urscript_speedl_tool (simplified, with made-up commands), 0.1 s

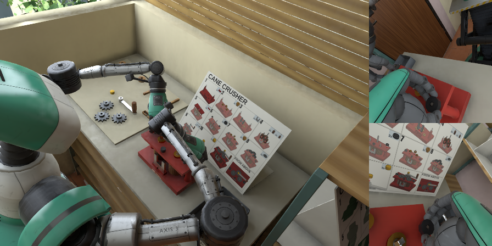R 88 707 568, 0 100 0, 100 0 4, 21, tips 12 28 124, 23 64 125, 6 63 124, -10 43 56, -22 41 51. L -53 709 721, 0 100 -1, -13 1 99, 21, tips 16 -27 124, 24 -63 125, 6 -64 125, -10 -43 56, -22 -41 51. Base. Camera 846, 6 68 73, 100 -9 0

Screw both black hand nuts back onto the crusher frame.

right: speedl(in_tool([0.000, 0.000, 0.000, 0.00, 0.00, 0.00]), a=5)
right: rq_move(239)
right: set_thumb([-0.006, -0.026, 0.006])
right: set_index([0.004, 0.012, 0.002])
right: set_middle([0.000, 0.000, 0.000])
right: set_ring([0.000, 0.000, 0.000])
right: set_little([0.000, 0.000, 0.000])
left: speedl(in_tool([0.000, 0.000, 0.000, 0.00, 0.00, 0.00]), a=5)
left: rq_move(237)
left: set_thumb([0.000, 0.025, 0.005])
left: set_index([0.000, 0.000, 0.000])
left: set_middle([0.001, -0.012, 0.007])
left: set_ring([0.000, 0.000, 0.000])
left: set_little([0.000, 0.000, 0.000])
set_base([0.000, 0.000, 0.00])
